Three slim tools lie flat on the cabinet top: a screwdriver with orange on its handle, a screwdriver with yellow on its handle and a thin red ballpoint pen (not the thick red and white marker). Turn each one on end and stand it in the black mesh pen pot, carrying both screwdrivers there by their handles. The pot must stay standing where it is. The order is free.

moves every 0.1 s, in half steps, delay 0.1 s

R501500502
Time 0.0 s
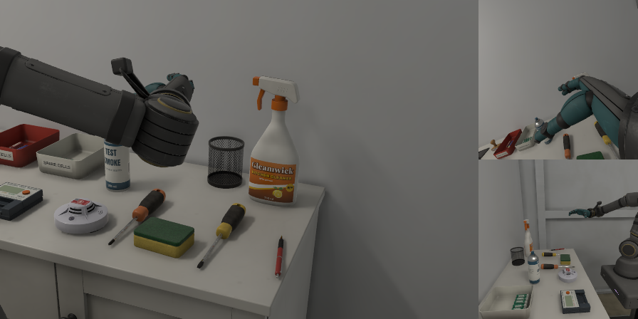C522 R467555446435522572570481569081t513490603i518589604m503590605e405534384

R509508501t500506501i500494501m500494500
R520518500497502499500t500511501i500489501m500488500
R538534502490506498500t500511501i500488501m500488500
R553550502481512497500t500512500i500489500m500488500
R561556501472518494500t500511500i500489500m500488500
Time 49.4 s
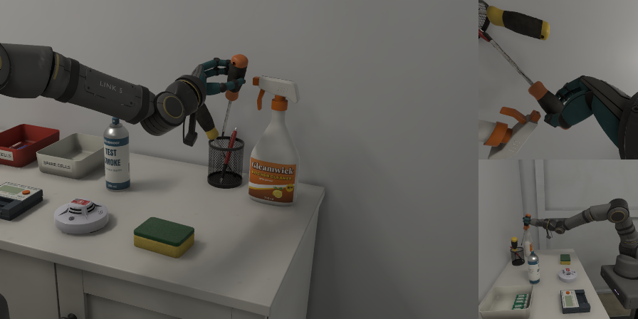C522 R500565518590495543458466584028t512518604i517559605m503559605e410547431

hold
R498514505
R495532513501500502500t502513498i500493499m500495498
R491562521502500504500e485538543
R488584529e484554554
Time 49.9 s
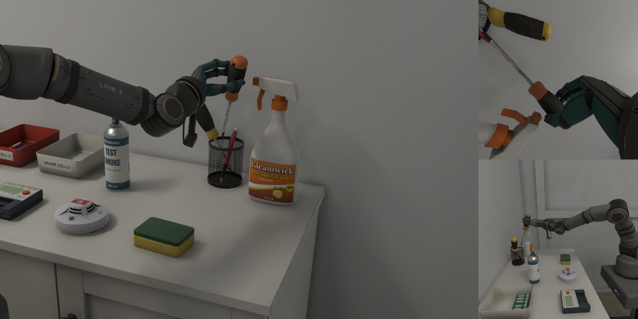C522 R499567519590495543458466584028t513518605i517559605m503559605e409549433

R486602534e479568563
R484608535e478580566
R487602531e481578558
R487588527e486568545
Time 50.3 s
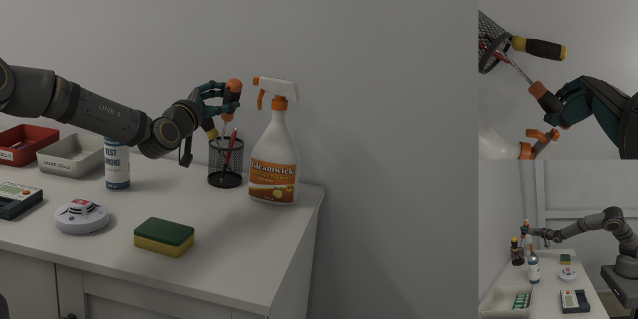C522 R497582524590496543459465584028t513518605i518559605m503559605e406560443

R489568520e490554532
R493550514e490542524
Re491528515
hold
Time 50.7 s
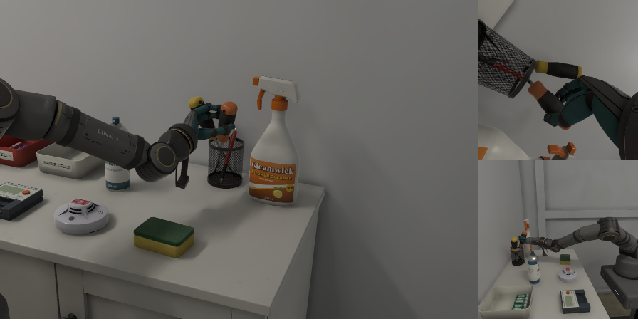C522 R495593528590496543459465584028t513518605i518559605m503559605e404567447

Rt500512497i500492498
R500500500
hold
hold
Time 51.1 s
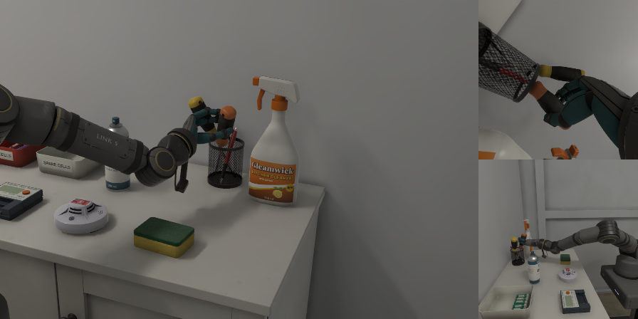C522 R495594528590496543459465584028t513518604i518558605m503559605e404568448

Rt500510498i500495499m500496499
Rt500503500i500498500m500499500
Rt500499500i500501500m500501500
Rt500499500i500501500m500501500
Rt500499500i500502500m500502500
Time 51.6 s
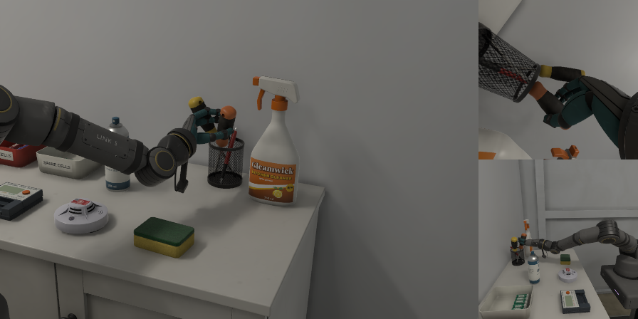C522 R495594528590496543459465584032t513515605i518560605m503560605e404568448

Rt500498500i500503500m500503500
Rt500495500i500506500m500507500
Rt500492500i500509500m500509500
Rt500494500
Rt500497500
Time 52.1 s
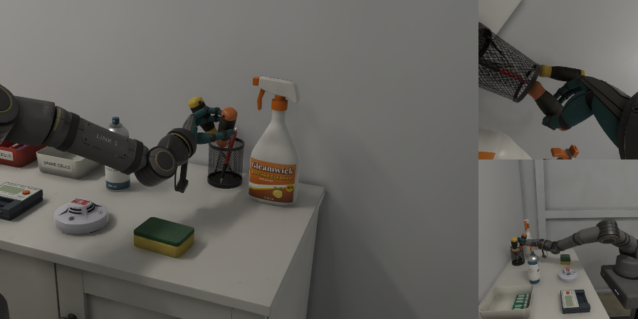C522 R495594528590496543459465584045t513510605i518567605m503568605e404568448

hold
hold
hold
hold
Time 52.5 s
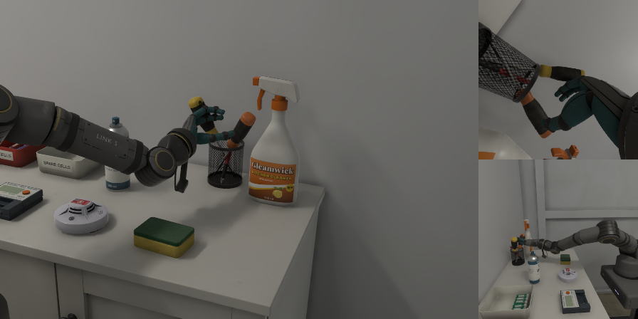C522 R495594528590496543459465584049t513508605i518570605m503570605e404568448

R494486496
R485470491
R475442482
R468416474t500498500i500503500m500503500
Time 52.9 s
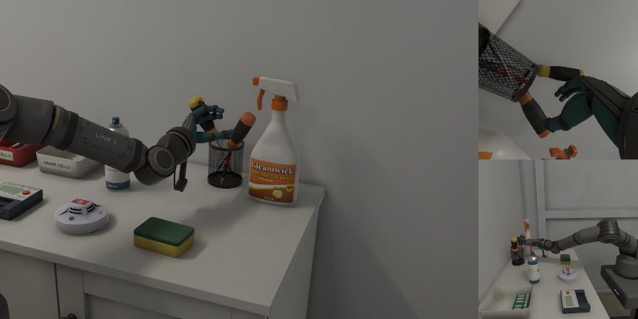C522 R494592527590496543459465584049t513508605i518570605m503570605e402566446

R465392467t500492500i500509500m500509500e470420434
R466378460t500487500i500514500m500514500
R474376454t500484499i500515499m500517500
R483382453i500510499
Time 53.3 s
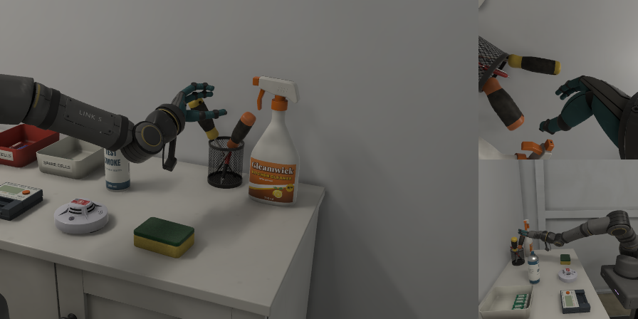C522 R488576523590496543459465584070t513499605i518581606m503580606e398554435

R490402461i500506499
R496426469t500498499
R499456481
Rt500499500
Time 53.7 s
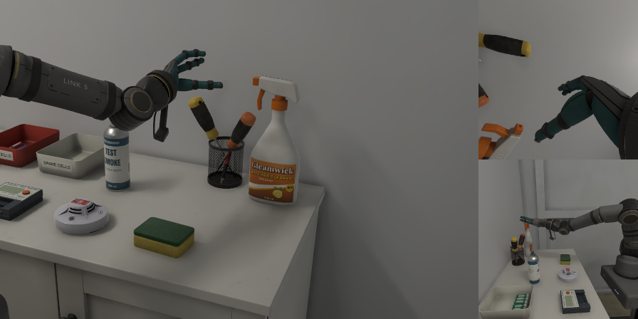C522 R486561517590496543459465584081t513490603i518589604m503590605e397546426

R501490497
hold
hold
hold
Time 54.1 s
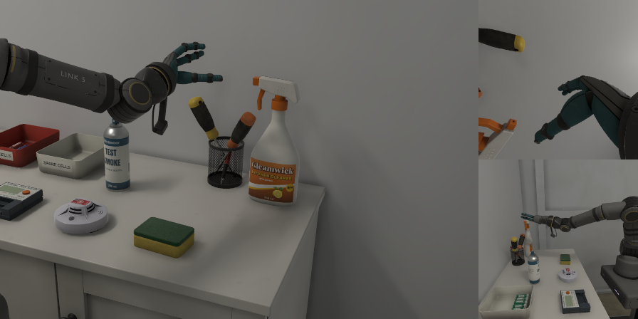C522 R486559516590496543459465584081t513489603i518589604m503590605e397545425

hold
hold
hold
hold
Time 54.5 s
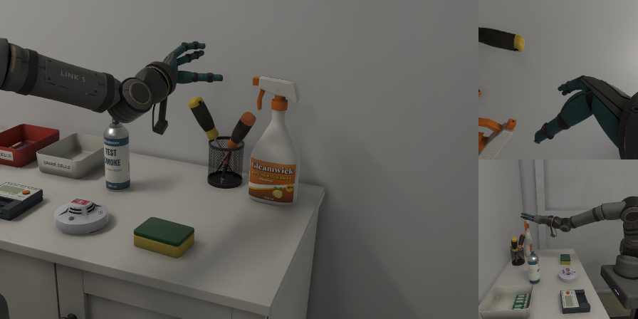C522 R486559516590496543459465584081t513489603i518589604m503590605e397545425

hold
hold
hold
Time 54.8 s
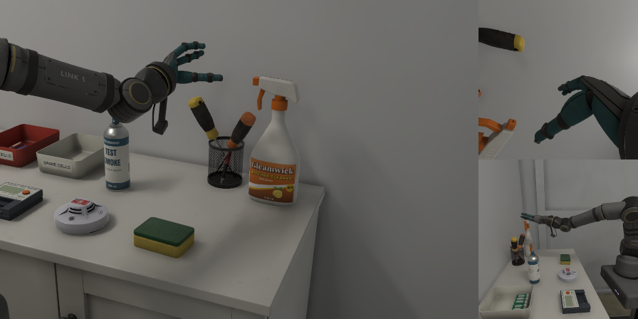C522 R486559516590496543459465584081t513489603i518589604m503590605e397545425

R502500499
done
